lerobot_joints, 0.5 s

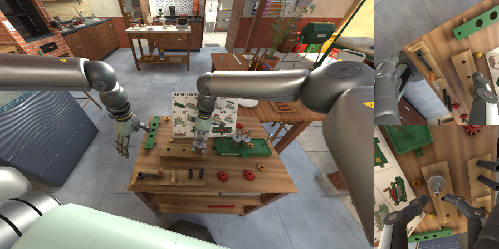R joints 106 1 -113 80 -70 19 -10, 551 35 165, 1 1 -100, -100 2 -1, 27, tips 0 -23 145, 23 102 129, 0 22 146, -23 102 129. L joints 139 59 -137 129 -73 16 -47, 414 316 222, 0 -1 -100, 94 -35 1, 126, tips 0 76 145, 23 -74 147, 0 -74 147, -23 -74 147. Torso joints 750. Base. Camera 134 20 678, 68 15 -72, 22 -98 0
{"right_j1.pos": 106.2, "right_j2.pos": 1.1, "right_j3.pos": -112.8, "right_j4.pos": 80.0, "right_j5.pos": -69.6, "right_j6.pos": 19.2, "right_j7.pos": -9.5, "right_grip.pos": 22, "right_thumb_x.pos": 0.0, "right_thumb_y.pos": -23.2, "right_thumb_z.pos": 144.6, "right_index_x.pos": 23.0, "right_index_y.pos": 102.4, "right_index_z.pos": 129.2, "right_middle_x.pos": 0.0, "right_middle_y.pos": 21.6, "right_middle_z.pos": 146.4, "right_ring_x.pos": -23.0, "right_ring_y.pos": 102.5, "right_ring_z.pos": 129.3, "left_j1.pos": 138.9, "left_j2.pos": 58.6, "left_j3.pos": -136.7, "left_j4.pos": 129.0, "left_j5.pos": -72.8, "left_j6.pos": 16.1, "left_j7.pos": -47.4, "left_grip.pos": 100, "left_thumb_x.pos": 0.0, "left_thumb_y.pos": 75.7, "left_thumb_z.pos": 144.9, "left_index_x.pos": 23.0, "left_index_y.pos": -74.0, "left_index_z.pos": 146.6, "left_middle_x.pos": 0.0, "left_middle_y.pos": -74.0, "left_middle_z.pos": 146.6, "left_ring_x.pos": -23.0, "left_ring_y.pos": -74.0, "left_ring_z.pos": 146.6, "t1.pos": 750.4, "forward.pos": 0.0, "left.pos": 0.0, "turn_left.pos": 0.0}

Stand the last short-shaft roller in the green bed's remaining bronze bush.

{"right_j1.pos": 102.1, "right_j2.pos": 0.3, "right_j3.pos": -114.3, "right_j4.pos": 78.2, "right_j5.pos": -67.9, "right_j6.pos": 16.5, "right_j7.pos": -8.1, "right_grip.pos": 22, "right_thumb_x.pos": 0.0, "right_thumb_y.pos": -23.1, "right_thumb_z.pos": 144.0, "right_index_x.pos": 23.0, "right_index_y.pos": 102.4, "right_index_z.pos": 129.0, "right_middle_x.pos": 0.0, "right_middle_y.pos": 21.5, "right_middle_z.pos": 146.5, "right_ring_x.pos": -23.0, "right_ring_y.pos": 101.8, "right_ring_z.pos": 129.9, "left_j1.pos": 138.9, "left_j2.pos": 58.6, "left_j3.pos": -136.7, "left_j4.pos": 129.0, "left_j5.pos": -72.8, "left_j6.pos": 16.1, "left_j7.pos": -47.4, "left_grip.pos": 100, "left_thumb_x.pos": 0.0, "left_thumb_y.pos": 75.7, "left_thumb_z.pos": 144.9, "left_index_x.pos": 23.0, "left_index_y.pos": -74.0, "left_index_z.pos": 146.6, "left_middle_x.pos": 0.0, "left_middle_y.pos": -74.0, "left_middle_z.pos": 146.6, "left_ring_x.pos": -23.0, "left_ring_y.pos": -74.0, "left_ring_z.pos": 146.6, "t1.pos": 750.4, "forward.pos": 0.0, "left.pos": -0.1, "turn_left.pos": 0.0}
